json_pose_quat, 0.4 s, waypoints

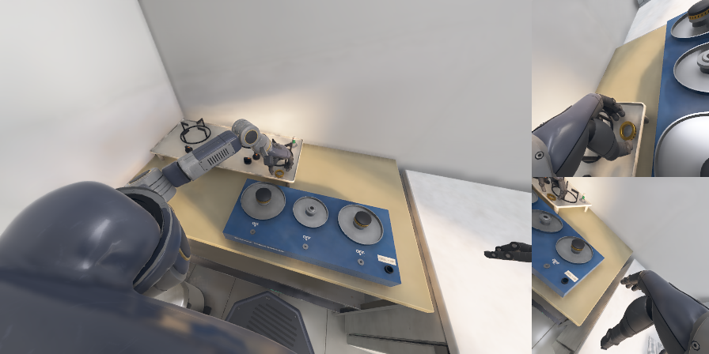R 368 -350 225, 0 0 -100, 94 34 0, 96, tips 15 -12 123, 21 106 124, 4 106 125, -13 107 122, -28 104 102. L 545 210 87, 2 -2 -100, -79 61 -3, 46, tips 14 -17 125, 24 -77 125, 6 -78 126, -10 -40 66, -22 -39 60. Base. Head 28 50. Camera 101 36 610, 57 30 -77, 47 -88 0
{"right": {"position": [0.368, -0.350, 0.225], "rotation": [0.001, 0.573, 0.819, -0.002], "gripper": 0.096, "thumb": [0.015, -0.012, 0.123], "index": [0.021, 0.106, 0.124], "middle": [0.004, 0.106, 0.125], "ring": [-0.013, 0.107, 0.122], "little": [-0.028, 0.104, 0.102]}, "left": {"position": [0.545, 0.210, 0.087], "rotation": [0.007, -0.439, 0.898, -0.014], "gripper": 0.046, "thumb": [0.014, -0.017, 0.125], "index": [0.024, -0.077, 0.125], "middle": [0.006, -0.078, 0.126], "ring": [-0.010, -0.040, 0.066], "little": [-0.022, -0.039, 0.060]}, "base": [0.000, 0.000, 0.000], "head": [0.490, 0.873]}

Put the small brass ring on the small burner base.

{"left": {"position": [0.545, 0.210, 0.075], "rotation": [0.007, -0.439, 0.898, -0.015], "gripper": 0.031, "thumb": [0.015, -0.022, 0.125], "index": [0.024, -0.069, 0.125], "middle": [0.006, -0.067, 0.126], "little": [-0.021, -0.039, 0.059]}, "head": [0.487, 0.873]}
